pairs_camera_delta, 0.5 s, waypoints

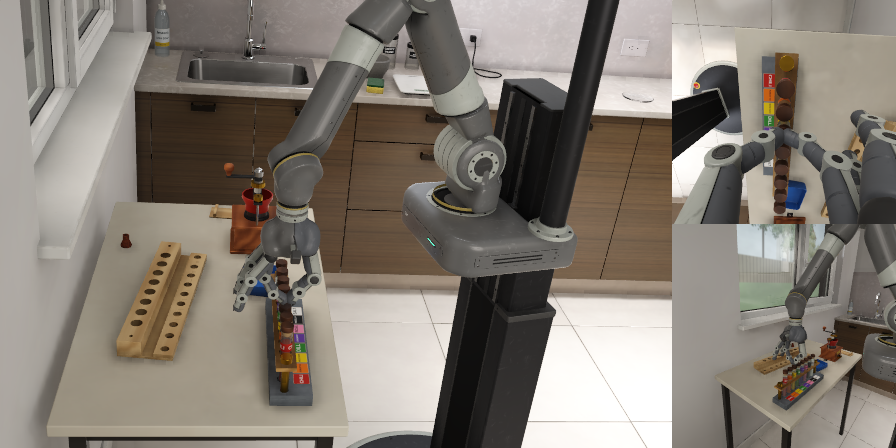R -97 140 1630, -8 89 45, -99 -3 -12, 0, tips 0 -10 174, 30 94 177, 0 6 176, -30 94 177. Base. Camera 1059, 9 -89 -45

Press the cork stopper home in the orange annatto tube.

position x=+1 y=+31 z=-12 rotation rx=+0.0 ry=-0.1 rz=+0.0 thumb thumb_x=+0 thumb_y=-1 thumb_z=-1 index index_x=+0 index_y=-13 index_z=+4 middle middle_x=+0 middle_y=-2 middle_z=-1 ring ring_x=+0 ring_y=-13 ring_z=+4 | base forward=+0 left=+0 turn_left=+0.0
